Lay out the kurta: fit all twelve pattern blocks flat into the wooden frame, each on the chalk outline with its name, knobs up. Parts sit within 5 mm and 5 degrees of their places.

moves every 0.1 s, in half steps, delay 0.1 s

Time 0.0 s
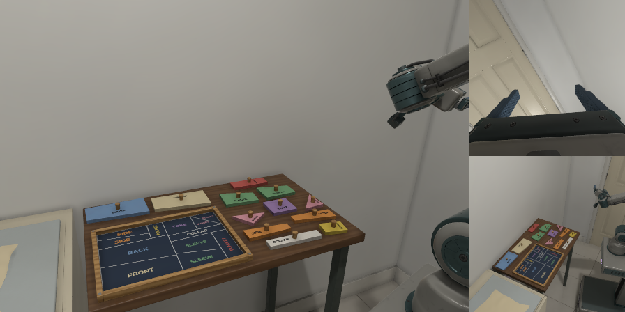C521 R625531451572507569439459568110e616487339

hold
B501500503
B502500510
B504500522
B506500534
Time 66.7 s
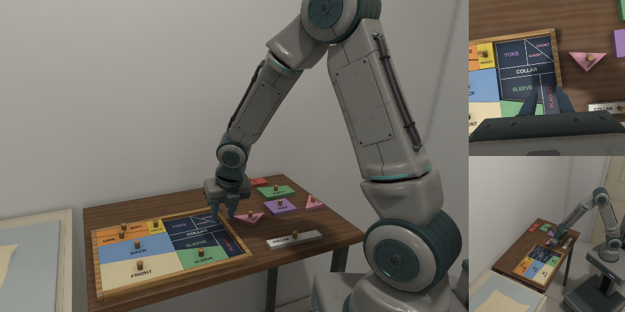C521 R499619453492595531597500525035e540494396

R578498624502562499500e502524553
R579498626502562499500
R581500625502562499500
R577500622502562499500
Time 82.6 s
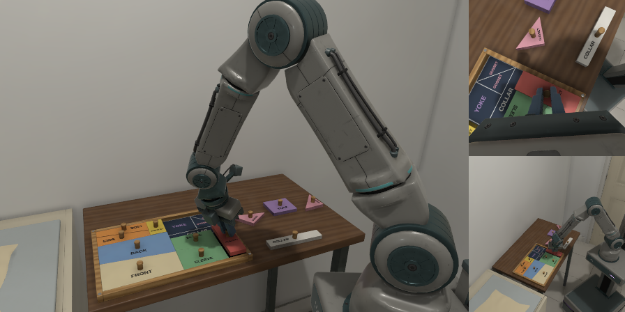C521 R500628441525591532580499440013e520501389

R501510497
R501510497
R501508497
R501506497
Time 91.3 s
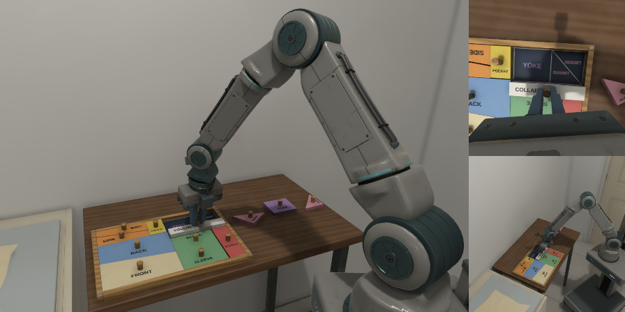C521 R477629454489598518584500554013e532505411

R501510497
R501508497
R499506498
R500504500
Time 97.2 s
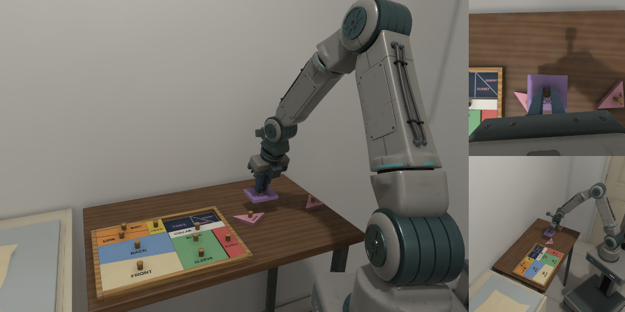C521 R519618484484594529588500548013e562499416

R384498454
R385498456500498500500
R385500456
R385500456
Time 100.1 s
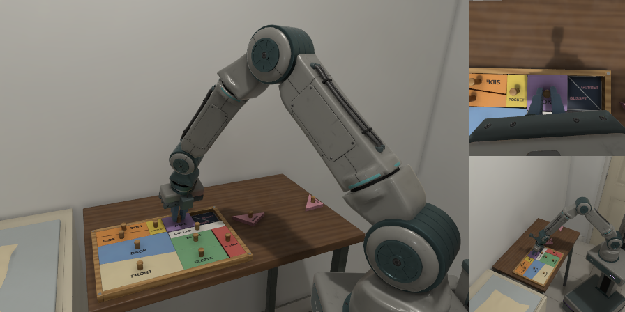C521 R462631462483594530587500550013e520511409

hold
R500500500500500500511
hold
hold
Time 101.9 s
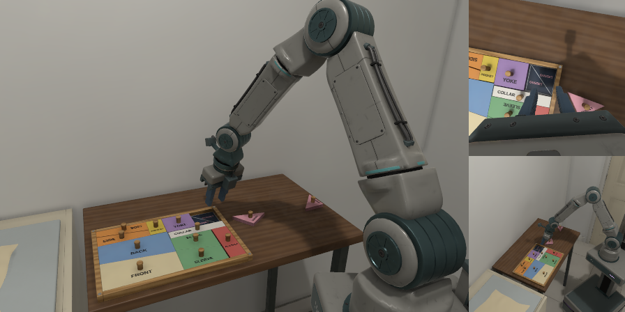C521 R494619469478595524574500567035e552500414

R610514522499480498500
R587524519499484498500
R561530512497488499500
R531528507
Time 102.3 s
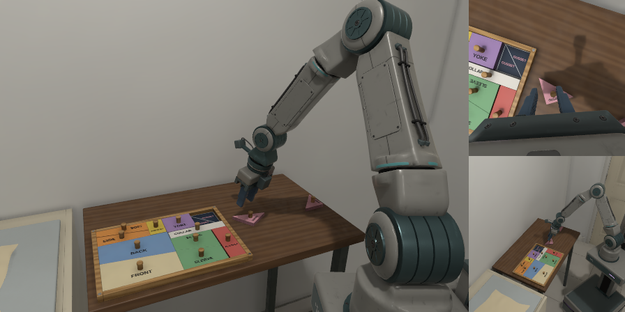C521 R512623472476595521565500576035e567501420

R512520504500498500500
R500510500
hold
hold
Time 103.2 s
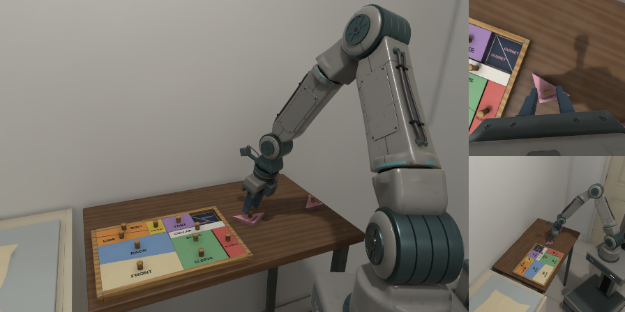C521 R514629473476595520565500576035e566504423

R500516500
R500510500
R500504500
hold
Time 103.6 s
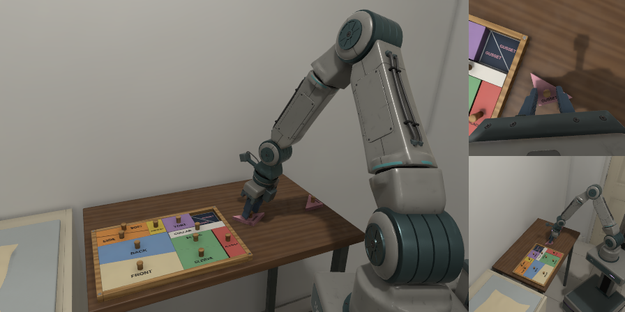C521 R514632473476595520565500576035e564505425

hold
R500500500500500500464
hold
hold
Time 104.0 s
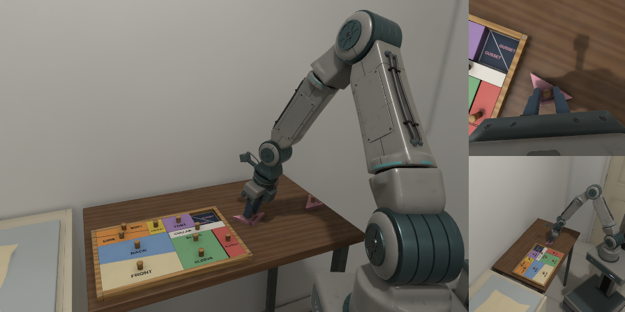C521 R514633473476595520565500576014e564505425

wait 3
R500486500
R497468499
R490450497500504500500
R476442495500512500500
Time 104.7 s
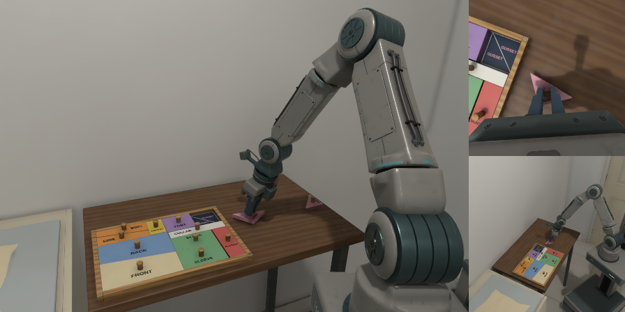C521 R514628473476595520565500576013e566502421

R446446489500528500500
R414458485500544500500e409480451
R389478480500556500500e388496459
R381492477500560500500e387512470
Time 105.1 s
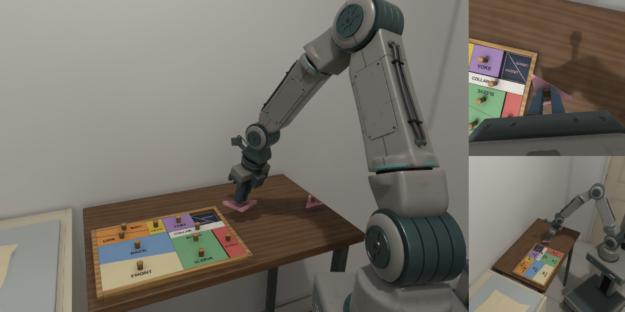C521 R504619471480595524578500563013e556498414

R395506480500554500500
R416516484500544500500
R451526490500528500500
R478534494500514500500
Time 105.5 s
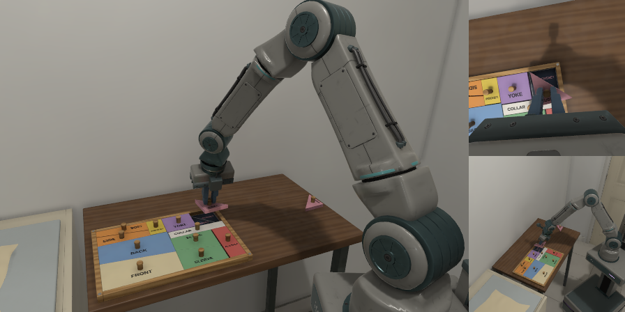C521 R481620466492595530596499527013e532503408

R495532498
R500526500
R500514500
R500506500
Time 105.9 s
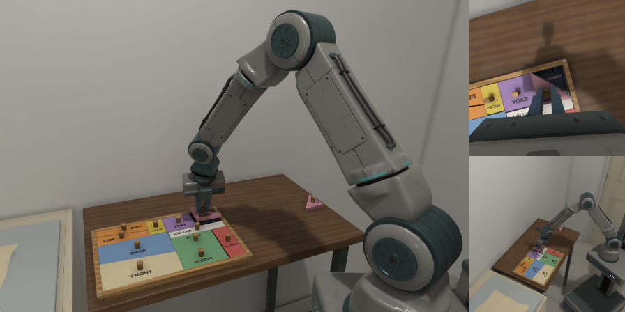C521 R480626466493595531597499524013e529506410

hold
hold
hold
R500504500500498500500
R500508500
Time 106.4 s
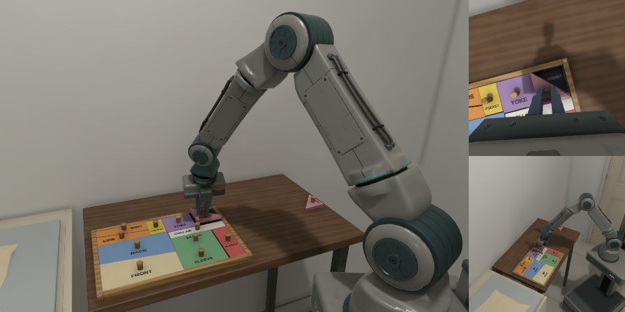C521 R479627466493595531597499524013e528506410

R500510500
R499510498
R501510497
R501510497
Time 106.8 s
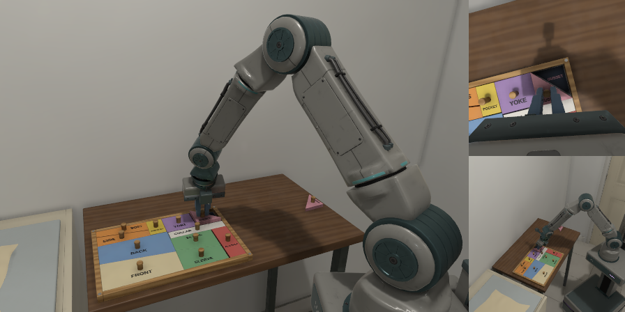C521 R479629466493595530597499525013e527507410

R499510498
R499508498
R499506498
R500504500
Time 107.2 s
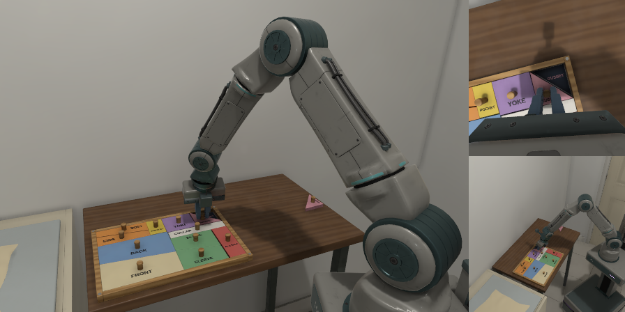C521 R479631466493595530597499524013e526508410

R500504500
hold
hold
R500502500500500500511
hold
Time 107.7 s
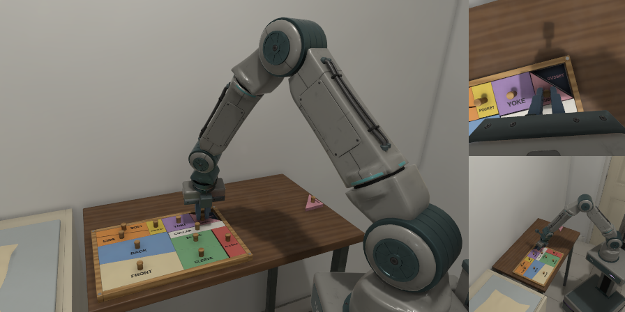C521 R479631466493595531597499524014e526508410

hold
hold
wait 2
R500486500
R502474499
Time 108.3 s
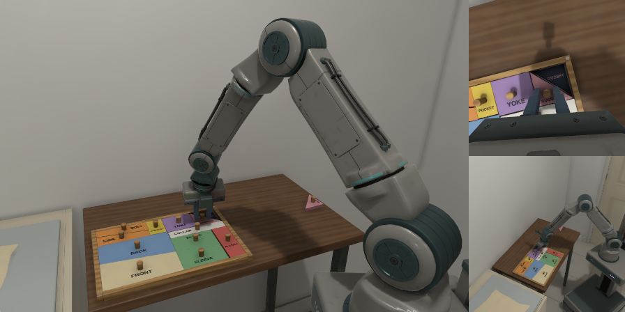C521 R479632466493595531597499524024e526508410

R510458503
R523452508500504500511
R553454520500510500500
R581466530500516500500
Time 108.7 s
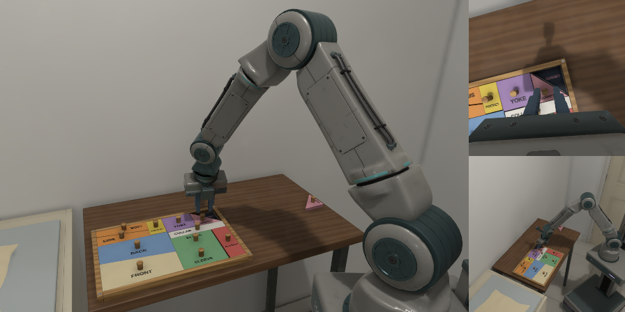C521 R481624467493595531597499524034e531504409

R612482541500522500500
R629494547502526499500e553484509
R637500550502528499500
R637500550500528500500
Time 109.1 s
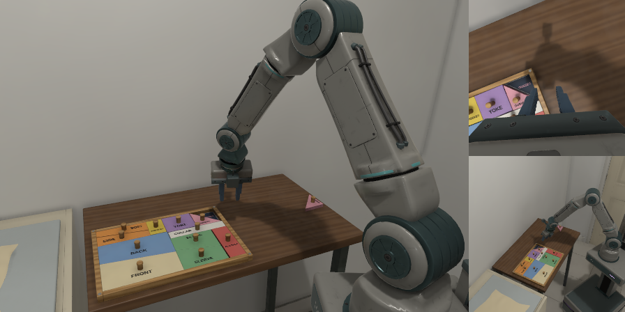C521 R502619474498595532600499509035e541499409

R635498551500528500500
R637498550502528499500
R636500549502526499500
R636502549502526499500
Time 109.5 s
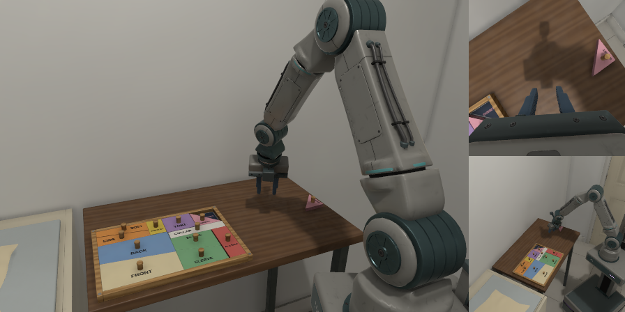C521 R530619485504595532599499489035e551498412

R633508547502526499500
R624514545502526499500e548516534
R599522536500520500500e539520534
R570528524500514500500e523520531
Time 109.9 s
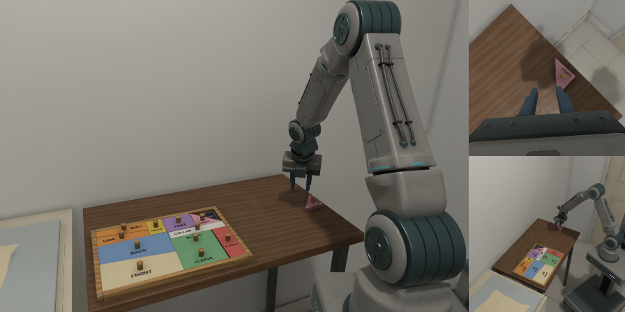C521 R557621495510594532596500471035e561500418

R536526514
R515520505
hold
hold
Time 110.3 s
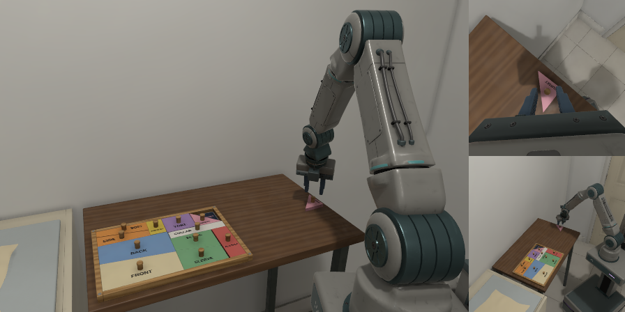C521 R567626498512594531594500465035e565504423

R497500499
R497500499500502500500
hold
hold
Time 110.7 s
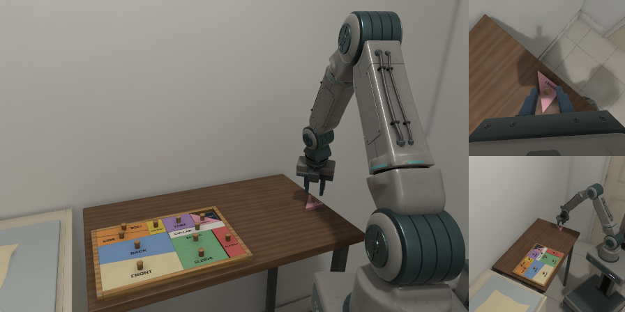C521 R567626498512594531593500464035e564504423

R500512500
R500522500
R500528500
R500524500
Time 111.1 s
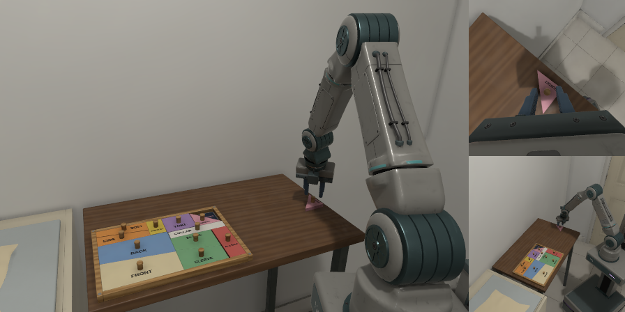C521 R567629498512594531593500464035e563505424

R500518500
R500510500
hold
hold
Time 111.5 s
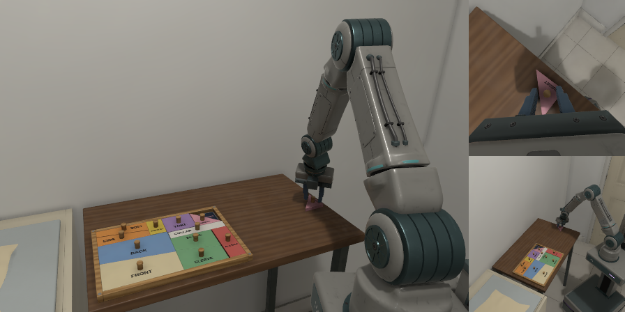C521 R567633498512594531593500464035e562507427

R500500500500498500464
hold
R500500500500500500500
hold
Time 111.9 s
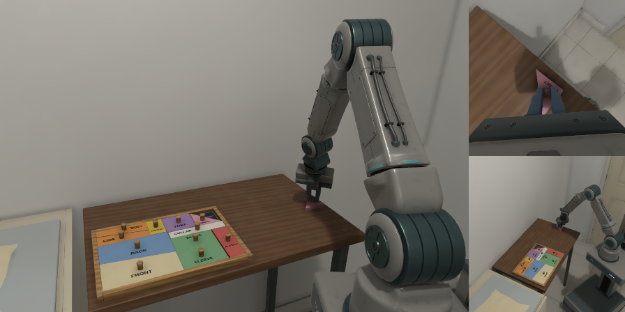C521 R567633498512594531594500465013e562507427

hold
hold
R500486500
R499468498
R492448497500496500500
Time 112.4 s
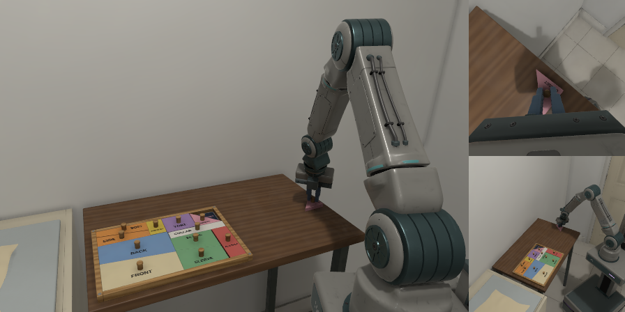C521 R567632498512594531593500464013e562507426

R480440493500490500500
R452444487500474500500
R418458479500460500500
R392478472500446500500
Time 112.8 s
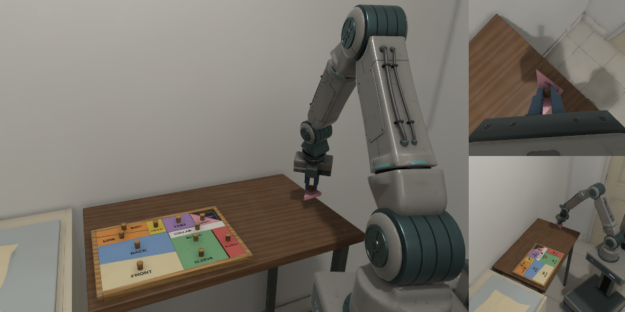C521 R560620496508594533597500477013e565499417

R375494468500438500500
R370500466500434500500e504500499
R369500464500434500500
R371500464500434500500
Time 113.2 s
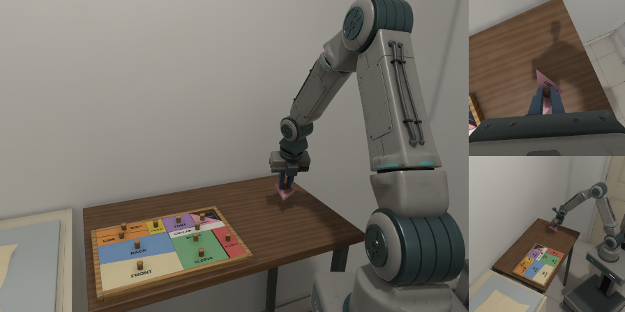C521 R538618490496594533599499515013e564498416

R369500464500434500500
R369500464498434501500
R370502462499434503500
R373500463499434503500
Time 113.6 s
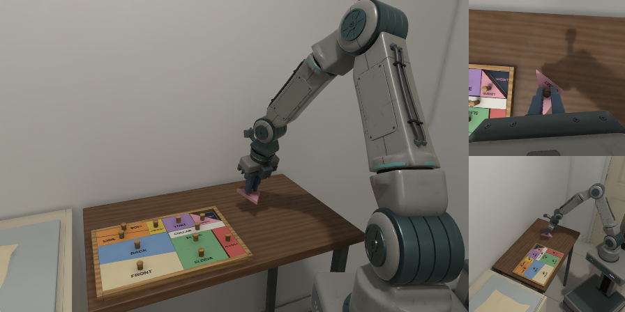C521 R508618482479594526577500564013e563502421

R380502464500438500500e493540546
R402508471500450500500
R428518477500464500500
R460528486501478502500
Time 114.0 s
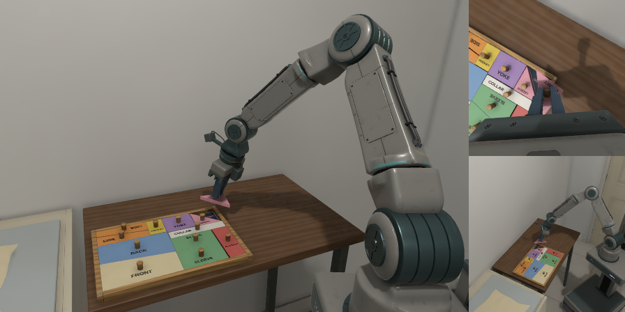C521 R485619475471594515546500589013e560510429

R483534494
R498532501
R500524500
R502512499
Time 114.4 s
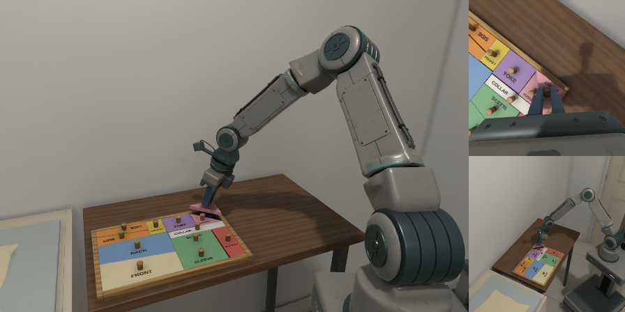C521 R481626474469594513540500592013e558514432

hold
hold
R500500500
hold
R500504500
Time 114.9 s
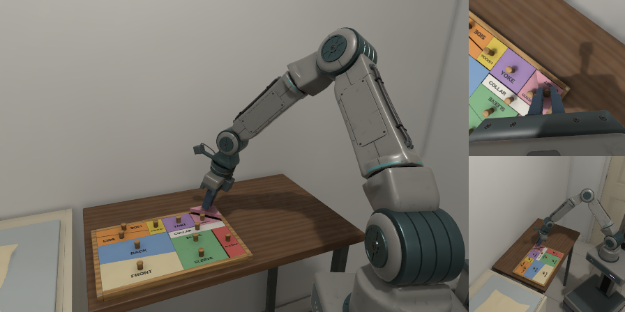C521 R482627474469594513540500592013e558514432

R498508501
R498512501
R500512500
R500512500
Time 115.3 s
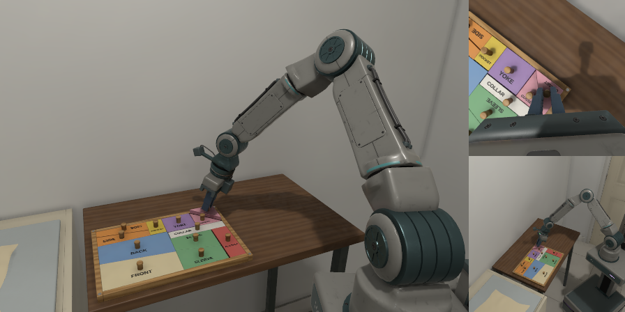C521 R481629474469594513540500592013e557515433

R500510500
R500508500
R500506500
R500506500
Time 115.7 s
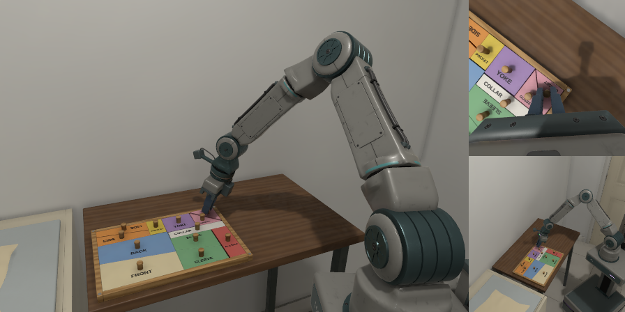C521 R481631474469594513540500592013e556516434

R500504500
hold
R502502499
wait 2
R500502500500500500511
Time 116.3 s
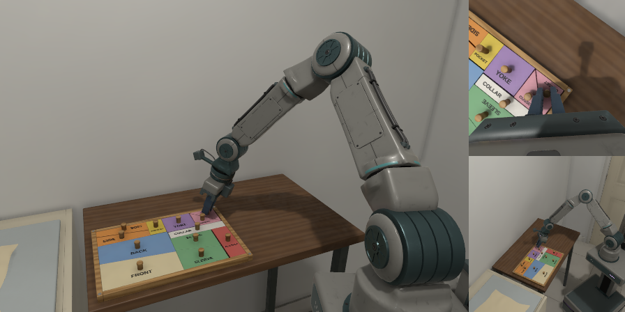C521 R481631474469594513540500592013e556516434

hold
hold
hold
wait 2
R500486500
